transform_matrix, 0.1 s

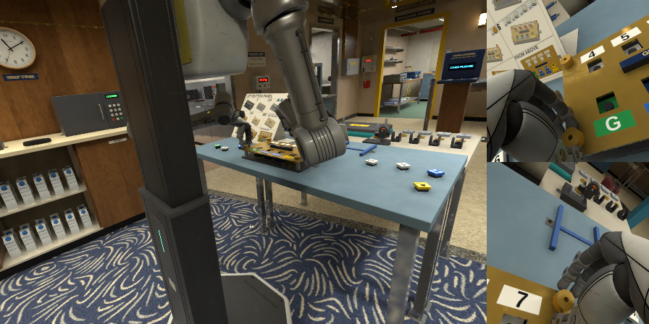R 497 -116 915, 0 -1 -100, 97 -25 0, 28, tips 15 28 134, 25 72 136, 5 73 135, -11 46 62. L 337 175 913, 0 0 -100, -96 -27 0, 16, tips 16 -35 133, 25 -68 135, 6 -65 133, -11 -43 68. Base. Camera -352 -622 1196, 61 72 -33, 74 -66 -9
right matrix: 0.248 0.969 -0.003 0.497 0.969 -0.248 -0.013 -0.116 -0.013 0.000 -1.000 0.915; gripper: 0.028; thumb: 0.015 0.028 0.134; index: 0.025 0.072 0.136; middle: 0.005 0.073 0.135; ring: -0.011 0.046 0.062
left matrix: 0.268 -0.963 0.000 0.337 -0.963 -0.268 0.003 0.175 -0.003 -0.001 -1.000 0.913; gripper: 0.016; thumb: 0.016 -0.035 0.133; index: 0.025 -0.068 0.135; middle: 0.006 -0.065 0.133; ring: -0.011 -0.043 0.068
base: 0.000 0.000 0.000

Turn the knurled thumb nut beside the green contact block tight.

right matrix: -0.293 0.956 -0.002 0.498 0.956 0.293 -0.004 -0.115 -0.003 -0.003 -1.000 0.915; gripper: 0.033; thumb: 0.015 0.026 0.134; index: 0.025 0.075 0.135; middle: 0.006 0.076 0.135; ring: -0.011 0.045 0.068
left matrix: -0.278 -0.961 0.006 0.339 -0.961 0.278 0.000 0.174 -0.002 -0.006 -1.000 0.914; gripper: 0.001; thumb: 0.019 -0.065 0.122; index: 0.023 -0.052 0.130; middle: 0.006 -0.054 0.129; ring: -0.011 -0.043 0.065
